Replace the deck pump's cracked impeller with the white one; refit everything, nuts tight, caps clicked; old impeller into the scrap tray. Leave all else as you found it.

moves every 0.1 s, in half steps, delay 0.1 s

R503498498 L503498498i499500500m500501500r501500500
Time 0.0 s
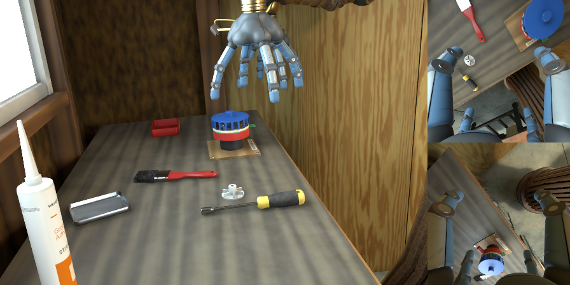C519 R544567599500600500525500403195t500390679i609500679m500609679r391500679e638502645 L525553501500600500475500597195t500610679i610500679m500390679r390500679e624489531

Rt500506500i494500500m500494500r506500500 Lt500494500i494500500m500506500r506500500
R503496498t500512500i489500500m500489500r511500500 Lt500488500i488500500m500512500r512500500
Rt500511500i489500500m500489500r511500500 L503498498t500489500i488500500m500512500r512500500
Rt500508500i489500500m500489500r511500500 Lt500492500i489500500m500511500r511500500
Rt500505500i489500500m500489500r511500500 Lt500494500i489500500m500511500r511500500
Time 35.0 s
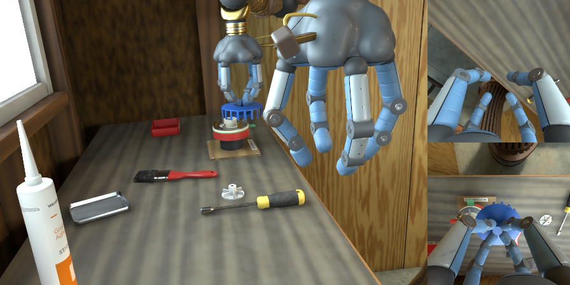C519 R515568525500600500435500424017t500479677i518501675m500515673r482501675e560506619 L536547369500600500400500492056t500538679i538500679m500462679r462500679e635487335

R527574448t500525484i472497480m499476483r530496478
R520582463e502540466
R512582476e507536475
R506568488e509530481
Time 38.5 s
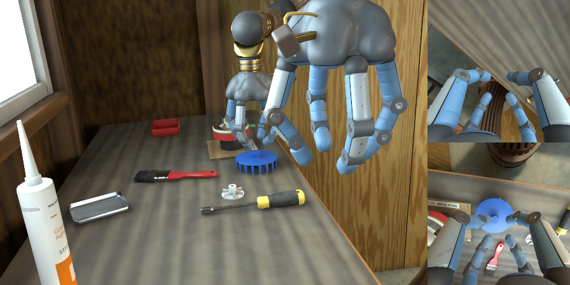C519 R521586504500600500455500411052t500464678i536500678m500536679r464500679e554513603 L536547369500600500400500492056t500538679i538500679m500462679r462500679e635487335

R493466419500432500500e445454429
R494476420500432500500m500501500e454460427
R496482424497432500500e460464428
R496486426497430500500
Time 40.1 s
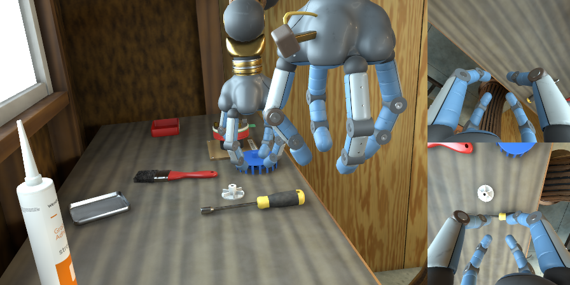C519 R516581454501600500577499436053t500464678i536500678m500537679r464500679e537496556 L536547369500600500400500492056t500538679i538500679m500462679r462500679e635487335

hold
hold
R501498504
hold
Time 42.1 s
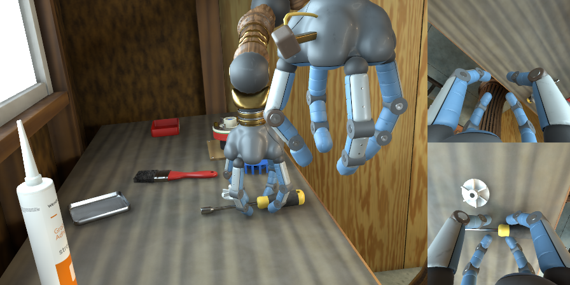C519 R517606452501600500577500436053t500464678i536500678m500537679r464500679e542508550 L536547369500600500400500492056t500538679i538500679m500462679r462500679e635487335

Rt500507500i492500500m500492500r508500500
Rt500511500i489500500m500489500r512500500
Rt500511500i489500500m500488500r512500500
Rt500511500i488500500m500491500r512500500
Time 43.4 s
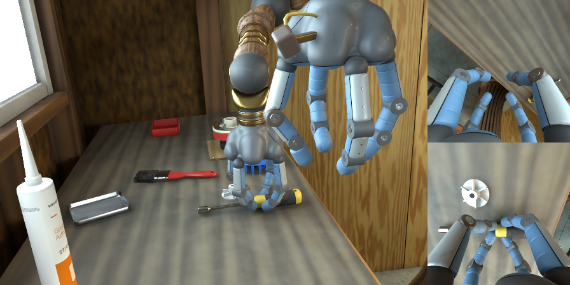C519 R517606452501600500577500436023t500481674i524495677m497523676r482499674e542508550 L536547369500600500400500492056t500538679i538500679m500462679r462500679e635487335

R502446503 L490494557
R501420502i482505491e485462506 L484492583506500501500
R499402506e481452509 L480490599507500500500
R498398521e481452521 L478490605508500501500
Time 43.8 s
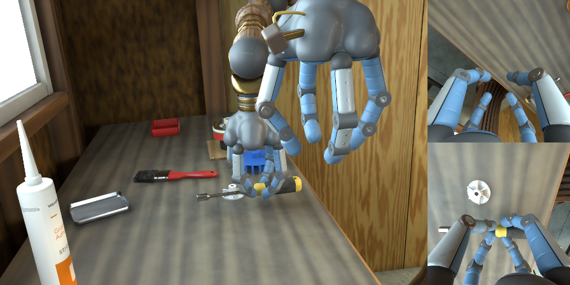C519 R517593452500600500577500436023t500481674i524496677m497523676r482499674e538500553 L533546382499600504400500492056t500538679i538500679m500462679r462500679e627489338

R495410541500504500500i482505490e484460536 L478490605511500502500
R490432561500516500500e491472556 L480490604513500501500
R487454581500528497500e498484568 L480488604513500501500
R484472593500536497500 L479490607514500502500
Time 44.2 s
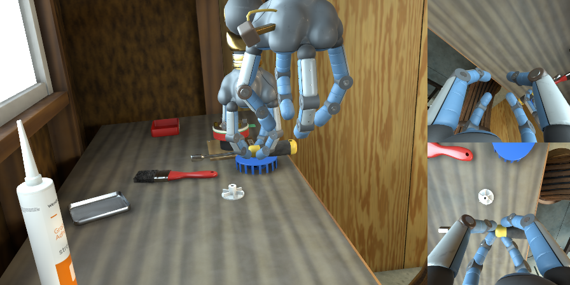C519 R515576462500600499571500430023t500481674i524496677m497523676r482499674e536494567 L528544405499599512400500492056t500538679i538500679m500462679r462500679e615492344

R483482599500540500500 L479490607514502502500e447516536
R484486601500544500500 L480490604514502502500e448514538
R484486601502546499500t500504498i482506490 L480490604516500501500e450516539
R483486602502548499500 L480492604517500503500e450522544
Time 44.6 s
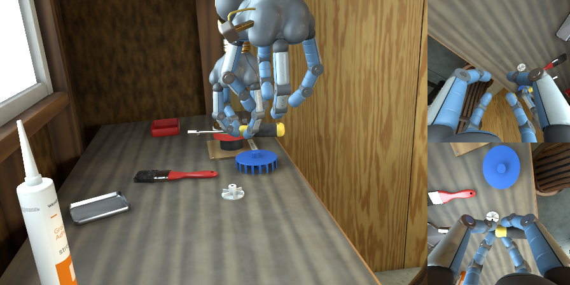C519 R512573481500600499550499413023t500481674i524496677m497523676r482499674e539494582 L523543425498598520400500492056t500538679i538500679m500462679r462500679e607494350

R483486602502548499500r511503494 L478490603517500503500e451520545
R484486601500546500500 L478490603517500503500e453518547
R484486601500546500500 L478492603517500503500e454520549
R484488601502546499500 L481492603517500503500e455520550
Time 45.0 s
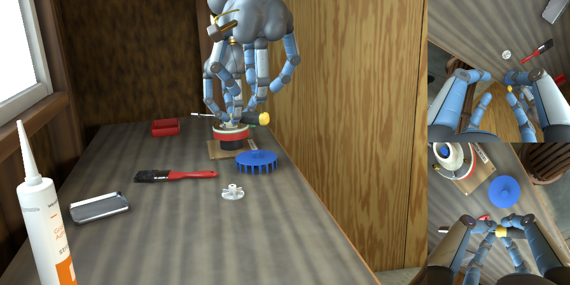C519 R507570505500600499511499401023t500481674i524496677m497523676r482499674e548496606 L517541451498594533400500493056t500538679i538500679m500462679r462500679e594499362

R484488601502544499500 L478490603517498503500e456516552
R483490599498538497500 L478490603517498503500
R482492600492532496500 L480492601517500503500
R483494602480526493500e566520576 L480492601517500503500
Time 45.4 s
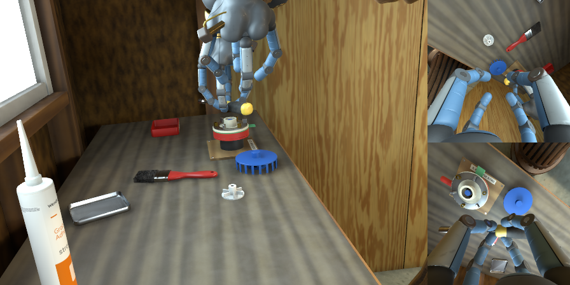C519 R503568528501600497479497402023t500481674i524496677m497523676r482499674e559498622 L512539475497590544400500492056t500538679i538500679m500462679r462500679e585503374

R484496603470522490500m504484491e578528577 L480490601517500503500
R482498605463522487500e586542566 L481492603515500504500
R483502599458524486500e585552549 L480492601514500502500
R486504589456526487500e579556534 L479492600514500502500
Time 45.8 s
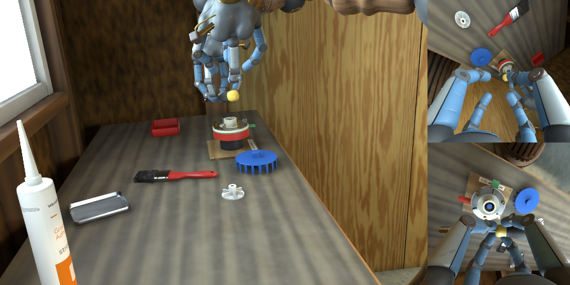C519 R499567550507596472461477411023t500481674i524496677m497523676r482499674e578506637 L507537498496584554400500493056t500538679i538500679m500462679r462500679e577505387

R489504580456526487500e567554520 L478490598514498502500
R489506580457526485500e556550509 L479490597514498502500
R487504581459526485500e543542501 L479490597512500503500
R490504571469520491500e528530497 L479492597512500503500
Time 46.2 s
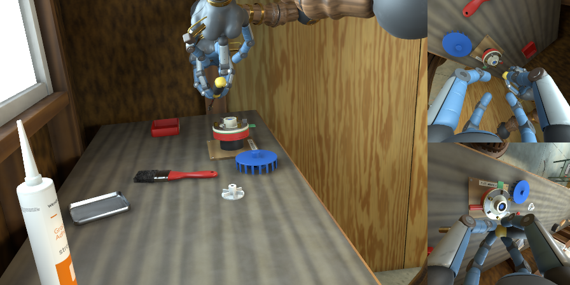C519 R496568568508580440441455433023t500481674i524496677m497523676r482499674e592518641 L502535521496579562400501493056t500538679i538500679m500462679r462500679e570505402

R493504555479512495500i482507490e512516496 L480496599512498503500
R497500527490506497500 L482510597510498503500
L485526591e481500579
L492536568e487500564
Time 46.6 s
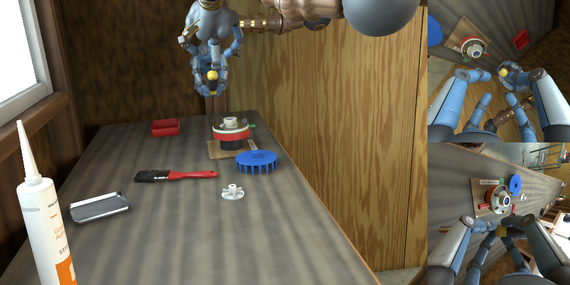C519 R494569578505570429434449445023t500481674i524496677m497523676r482499674e595520641 L497537544496574567400501493056t500538679i538500679m500462679r462500679e565505419

R503498498 L496536542
L500522517
hold
hold
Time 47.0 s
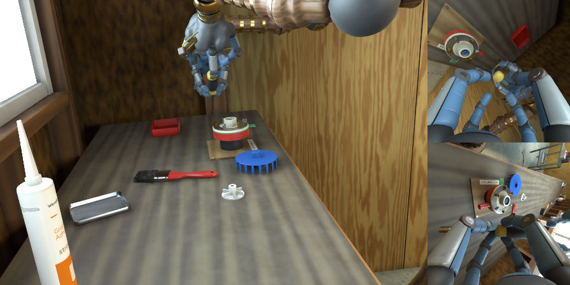C519 R494569578505570429434449445023t500481674i524496677m497523676r482499674e595520641 L496543553495574567400501493056t500538679i538500679m500462679r462500679e564506424

R503496498
hold
Ri481507489
R503496498
R504496495
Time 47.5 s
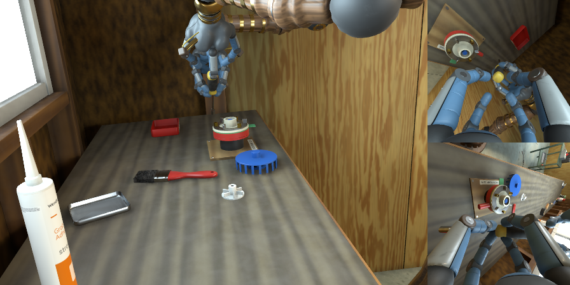C519 R494569578505570429434449445023t500481674i524496677m497523676r482499674e595520641 L496543552495574567400500492056t500538679i538500679m500462679r462500679e564506424

R504496495r511503494
Rm505484492
hold
hold
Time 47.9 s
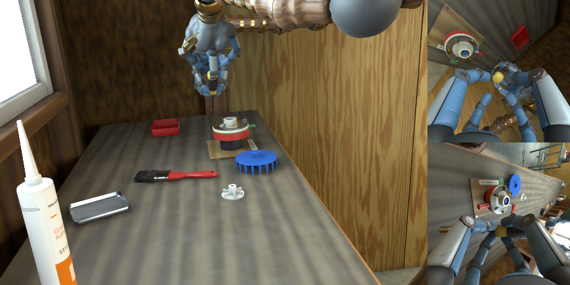C519 R494569577505570429434449445023t500481674i524496677m497523676r482499674e595520641 L496543552495574567400500492056t500538679i538500679m500462679r462500679e564506424

L503516515
L501534532
Rm505484491 L501546542
L500546544
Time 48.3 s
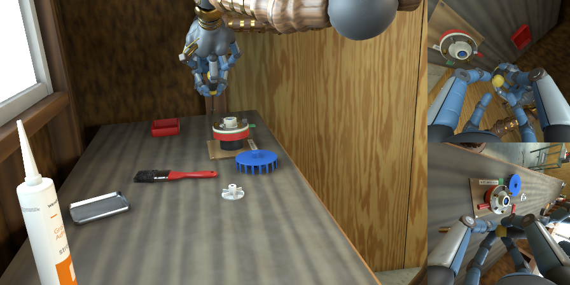C519 R494569577505570429434449445023t500481674i524496677m497523676r482499674e595520641 L495549558495574567400501493056t500538679i538500679m500462679r462500679e565508430

L501544539
L501536532
Ri481508489r511504494 L502520516
hold
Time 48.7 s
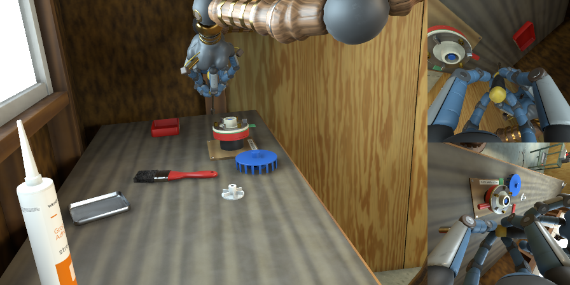C519 R494569577505570429434449445023t500481674i524496677m497523676r482499674e595520641 L495558566495574567400501493056t500538679i538500679m500462679r462500679e565511437

hold
Lt500497500i498500500m500502500r502500500
Rt500503498 Lt500491500i492500500m500508500r508500500
Lt500488500i488500500m500512500r512500500
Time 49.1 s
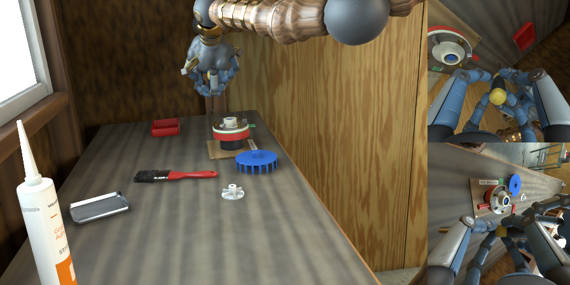C519 R494569577505570429434449445023t500481674i524496677m497524676r482500674e595520641 L495557565495574567400500492050t500534679i536500679m500464679r464500679e565511437

Lt500489500i488500500m500512500r512500500
Lt500494500i495500500m500505500r505500500
Lt500499500i498500500m500502500r502500500
Lt500494497i492500496m500509496r508500496
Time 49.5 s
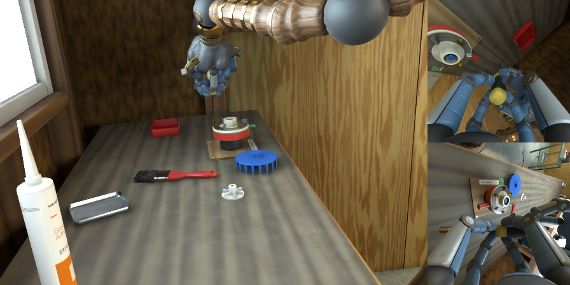C519 R494569577505570429434449445023t500481674i524496677m497524676r482500674e595520641 L495557566495574567400500492031t500524679i526500679m500474679r474500679e565511437

Lt500488493i482500490m500518490r518500490
Rm505483491 Lt500482490i476500486m500525485r524500486
Rr510503494 Lt500483490i477500487m500526485r523500487
L503496498t500481489i475500485m500528483r525500485
Rt500503499 Li474500484m500529482r525500484
hold
L502494496r526500484
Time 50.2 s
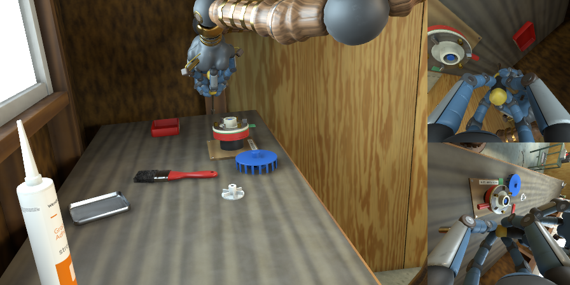C519 R494569577505570429434449445023t500481674i524497677m497524676r482500674e595520641 L495558566495574567400500492026t500522678i522500677m500476678r479500677e565511437

hold
L504494495
hold
hold
R503496498r510503495
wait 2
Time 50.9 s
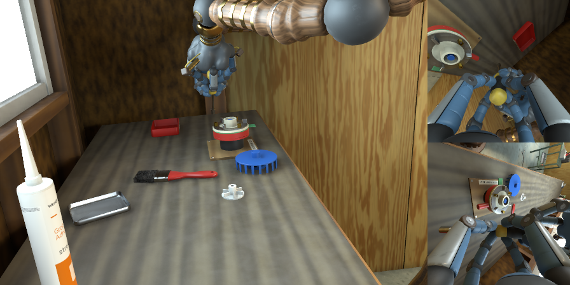C519 R494568577505570429434449445023t500481674i524497677m497524676r482500674e595520641 L495557566495574567400500492026t500522678i521500677m500476678r479500677e565511437

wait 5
Ri481505489m504483491
Rt500501499i491504495m502492496r505501497
Rt500499500i500501500m500500501r500500501
Ri501500500m500501500r499500500
Rt500498500i501500500m500501500r498500500
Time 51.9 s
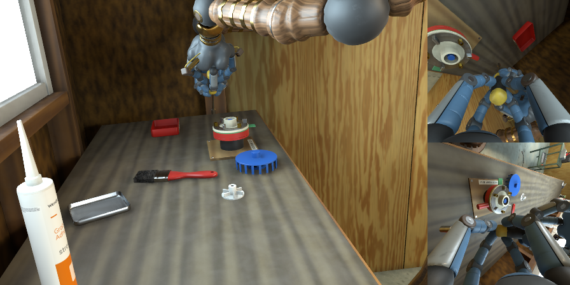C519 R494568577505570429434449445025t500481675i526496678m497526678r481500675e595520641 L495557565495574567400500492026t500522678i521500677m500476678r479500677e565511437

Rt500497500i501500499m500501499r498500499
Rt500496500i502500499m500503499r496500500 Lt500480488r525501484
Rt500489502i509502500m502510500r488500502
Rt500488503i509503501m503511501r486500503
Rt500490503i507503502m502507502r488500503 Li475499485
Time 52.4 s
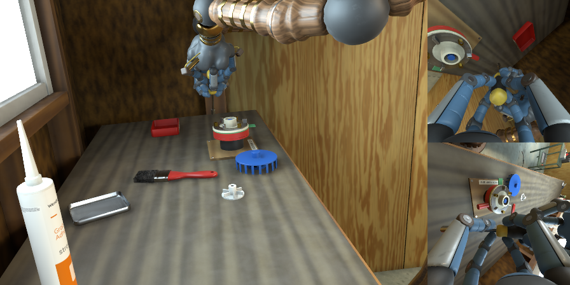C519 R494568577505570429434449445040t500472676i532497677m498532677r474500676e595520641 L495557565495574567400500492026t500522678i521500677m500476678r479500677e565510437

Rt500494502
R501486509m501500501r496500502
R501470529
R500456554503500500500
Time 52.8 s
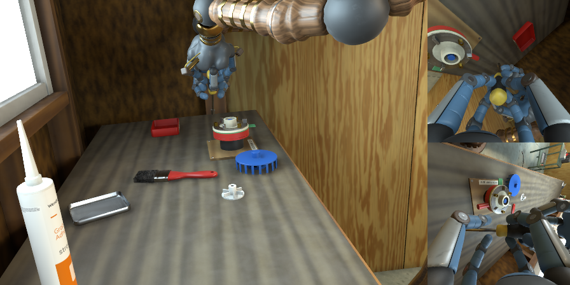C519 R494566579505570429434449445053t500464678i537500679m500537679r464500678e595518642 L495557565495574567400500492026t500522678i521500677m500476678r479500677e565510437

R502450573508500501500e491454524
R503462575521500502500e491444529 L510482493498502504500
R506486562540500503500e493442528 L521458482493508510500
R508502548544500503500e494450522 L533434474485512516500
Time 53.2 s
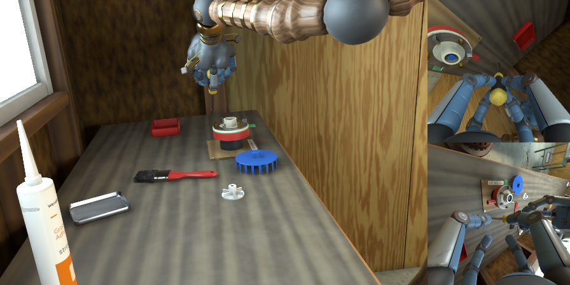C519 R494559595504578438434455439053t500464678i537500679m500536679r464500679e596508648 L496555565494575566400498494026t500522678i521500677m500476678r479500677e564509434

R508508538537500503500e493462515 L539418472478516521500
R506508525524500502500 L547416476471520521500
R504502512 L552422479467522522500
L555440480465522520500
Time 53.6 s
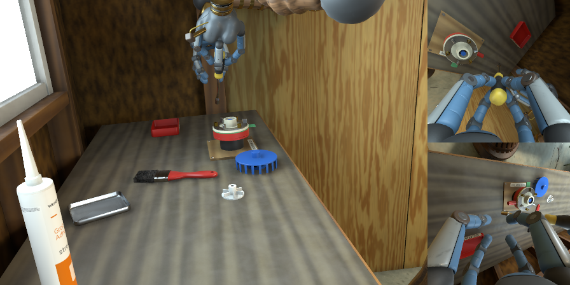C519 R494561603503591458435469431053t500464678i537500679m500536679r464500679e596502651 L504539558489584553402482508026t500522678i521500677m500476678r479500677e559494430

L557456476464522519500
L555472470465524516500
R504498495 L551482465468526514500e487442512
L542498466475526511500
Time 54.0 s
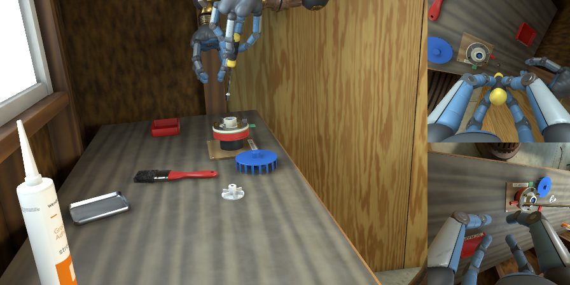C519 R494561603503590458435469431053t500464678i537500679m500536679r464500679e596502651 L515531553483593532408473530026t500522678i521500677m500476678r479500677e556481430

L529514472484528509500
L516526478492528506500
L507532490496522505500
L505526496497512502500
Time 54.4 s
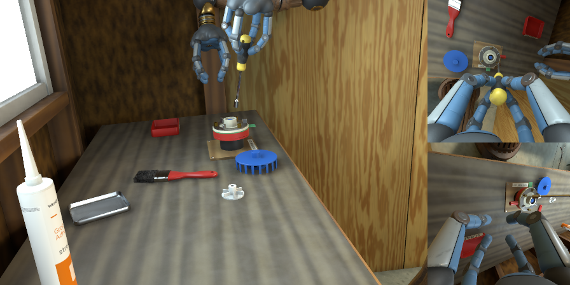C519 R494561603503591458435470430053t500464678i537500679m500536679r464500679e596502651 L520535547482595526418471550026t500522678i521500677m500476678r479500677e556481427

L504512499498504501500
hold
hold
hold
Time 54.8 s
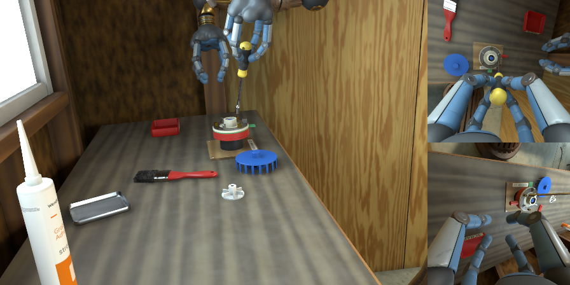C519 R494561603503591458435470431053t500464678i537500679m500536679r464500679e596502651 L520538547483595525421471554026t500522678i521500677m500476678r479500677e556482428

hold
hold
Lm501529482
L503496498
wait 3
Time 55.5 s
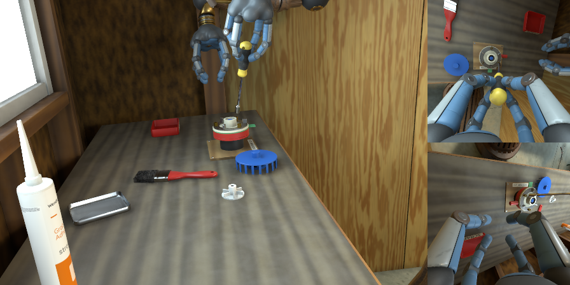C519 R494561603503591458435470431053t500464678i537500679m500536679r464500679e596502651 L520538547483595525421471553026t500522678i521500677m500476678r479500677e556482428

hold
L503498498
L503500498
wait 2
L504498499
L503504500498502501500
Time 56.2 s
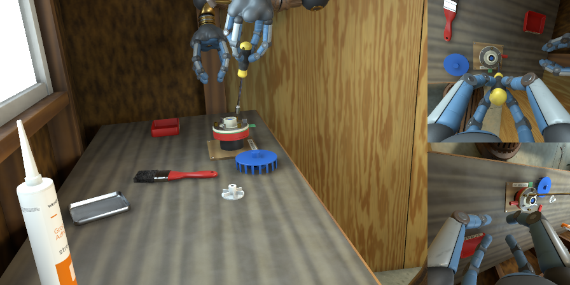C519 R494561603503591458435470431053t500464678i537500679m500536679r464500679e596502651 L520538547483595525421471553026t500522678i521500677m500476678r479500677e556482428

L501510502
L501512504498502501500
L501512504498502501500
L501508502
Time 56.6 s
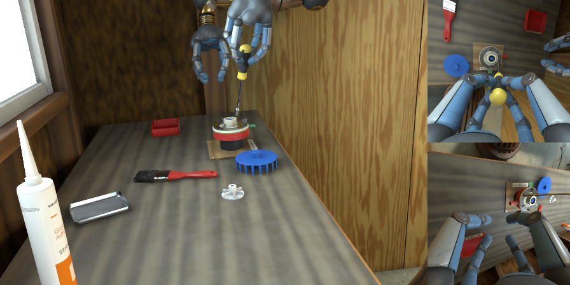C519 R494561603503591458435470431053t500464678i537500679m500536679r464500679e596502651 L520541548482595524422472555026t500522678i521500677m500476678r479500677e556483430

L502504499
L500502500
L496500505500496500500
L496498508504478495500
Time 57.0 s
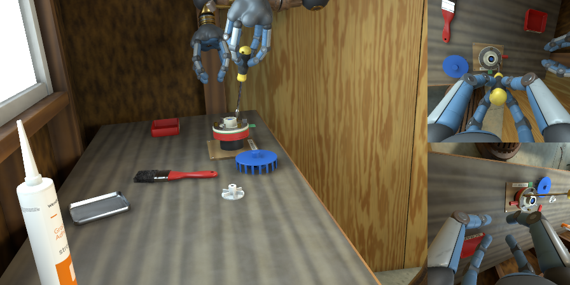C519 R495561603503591458435470430053t500464678i537500679m500536679r464500679e596502651 L519541549482595524421472555025t500522678i521500677m500477677r479500676e556483431

L496498508506466491500e500506517
L498500504502494499500e498496511
L501502502494532509500
L501502502491556514500i476499486m502528483r525501485
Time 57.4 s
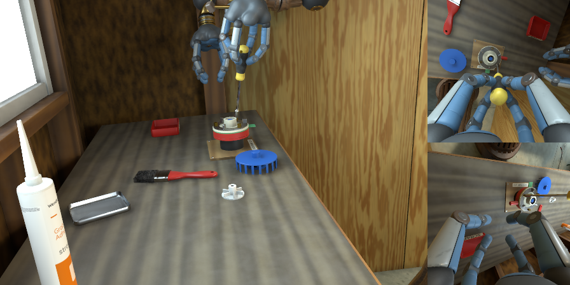C519 R494561603503591458435469431053t500464678i537500679m500536679r464500679e596503651 L518541550482596523417473549025t500522678i521500677m500477677r479500676e556481432

L499500506488562514500
L492500513486544508500
L487498519488516497500
L484498526489474485500
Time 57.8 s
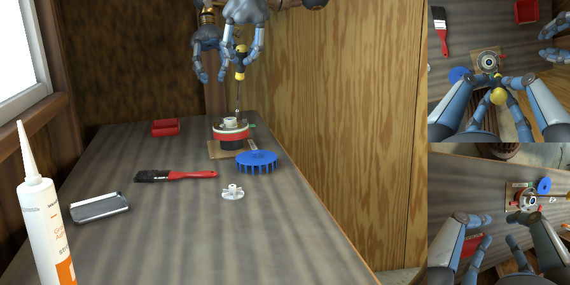C519 R495561603503591458435470430053t500464678i537500679m500536679r464500679e596502651 L517540552484597520441475577025t500522678i522501677m500477677r479500676e555477439

L483498527492436479500e501484586
L484500526493420480500
L484502522491426484500
L489502518489468488500
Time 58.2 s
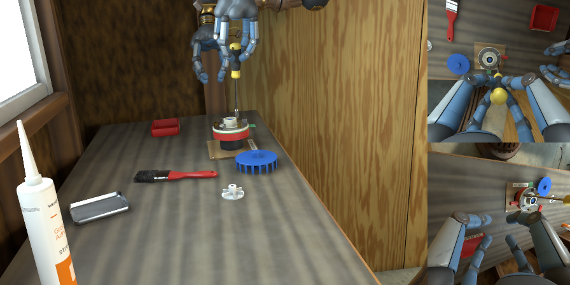C519 R494562603503591458435470431053t500464678i537500679m500536679r464500679e596503651 L513539557492599509414489550025t500522678i521501677m500477677r479500676e555474452

L492504516488516494500
L494504512489552495500
L496506508493564498500e510488547
L501506502497530500500
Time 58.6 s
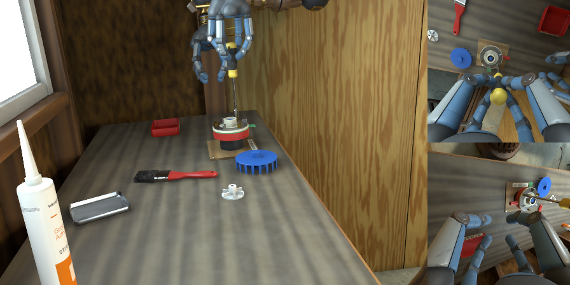C519 R494561603503591458435470430053t500464678i537500679m500536679r464500679e596502651 L511539561499600499419500559025t500522678i521501677m500477677r479500676e558471468

L505506496498490501500
L505506494500484500500
hold
L504506495500498500500
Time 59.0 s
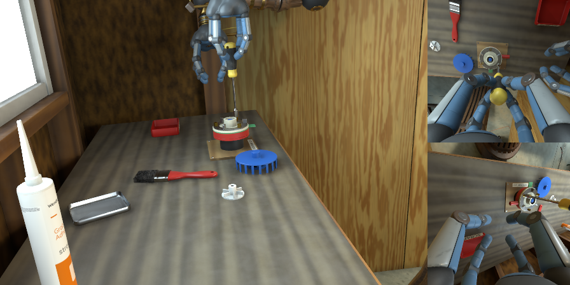C519 R494561603503591458435470431053t500464678i537500679m500536679r464500679e596502651 L511539562499600499420500559025t500522678i522501677m500477677r479500676e558471468

Lt500479487i476498486m500528483r525502485
hold
hold
hold
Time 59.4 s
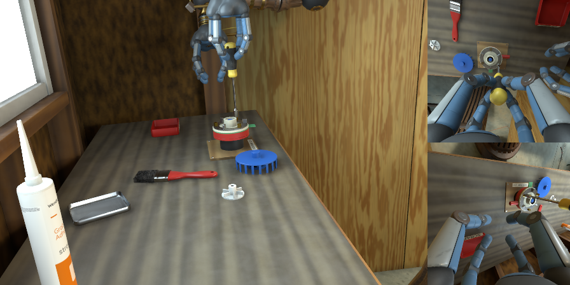C519 R495561603503591458435469431053t500464678i537500679m500536679r464500679e596502651 L511539562499600499419500559025t500522678i521500677m500477677r479500676e558471468

L513506478509500506500
L526502461518500511500
L532500452523500515500
L535504447526500516500
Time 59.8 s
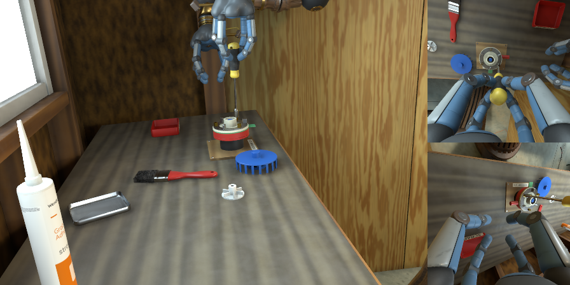C519 R494561603503590458435469431053t500464678i537500679m500536679r464500679e596502651 L514539556491599509420487559025t500522678i521500677m500477677r479500676e555475450

L540504443527500517500e504542373
L535502457522500513500e507530405
L519500481
hold
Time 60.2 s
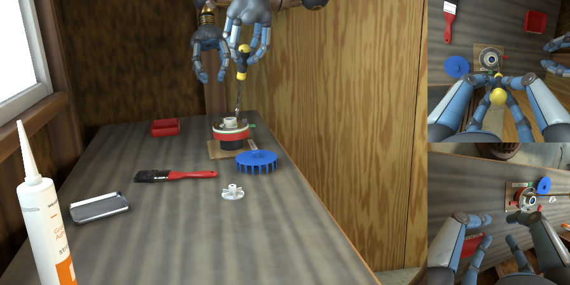C519 R495561602503591458435470430053t500464678i537500679m500536679r464500679e596502651 L520540548481595524422471555025t500522678i521500677m500477677r479500677e556481429

hold
L502498499
hold
hold
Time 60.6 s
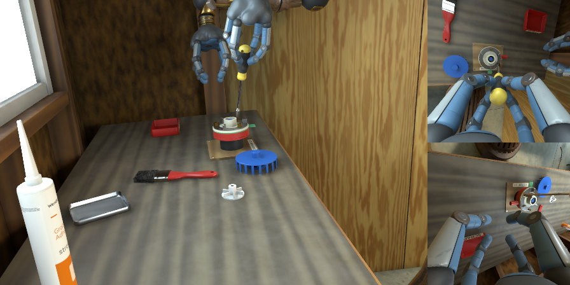C519 R494562603503590457435469431053t500464678i537500679m500536679r464500679e596502651 L520540549482596524422472556025t500522678i521500677m500477677r479500677e556481430

hold
hold
hold
hold
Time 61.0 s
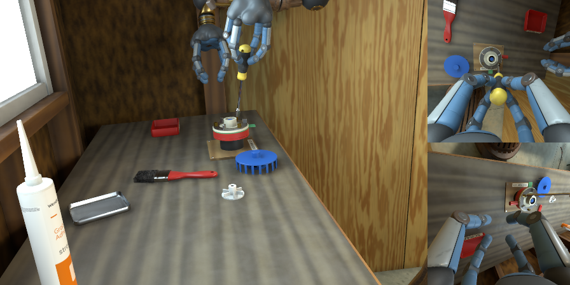C519 R494561603503591458435470430053t500464678i537500679m500536679r464500679e596502651 L520540548482596524422472556025t500522678i521500677m500477677r479500677e556481430

hold
L497502492502514503500
L492508486505526504500
L493508488504518502500
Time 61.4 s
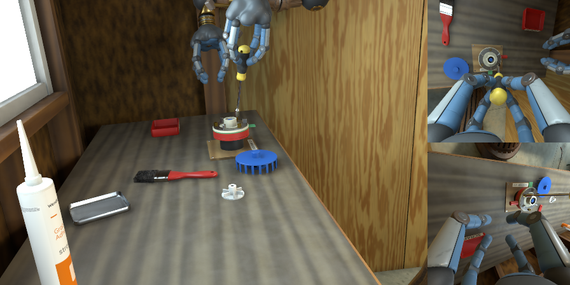C519 R494561603503590458435469431053t500464678i537500679m500536679r464500679e596502651 L518541547483595527428470563025t500522678i521500677m500477677r479500677e557482427

L499502496
L501500504
L500496510502498499500
L499496508504478495500
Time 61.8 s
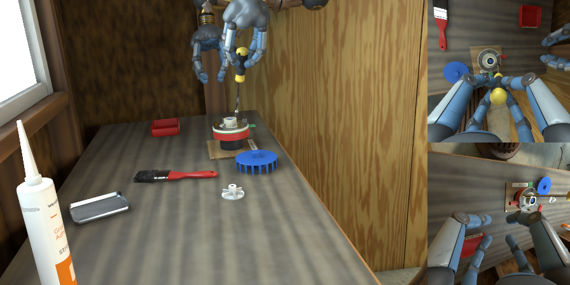C519 R494561603503591458435470430053t500464678i537500679m500536679r464500679e596502651 L518542548484595528429469564025t500522678i521500677m500477677r479500677e557483427

L499494506506466491500m502528484
L500496503502494499500
L501496502495532511500e496484508
L502496503492556516500
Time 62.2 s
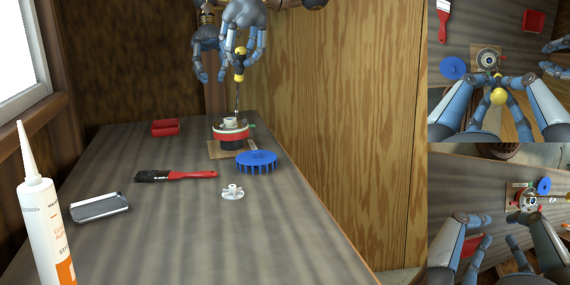C519 R494561603503591458435470431053t500464678i537500679m500536679r464500679e596502651 L517541549484595527428470562025t500522678i521500677m500477677r479500677e556482429

L501496504490562517500
L495494514489544508500
L491492521487514499500
L488492528489472488500
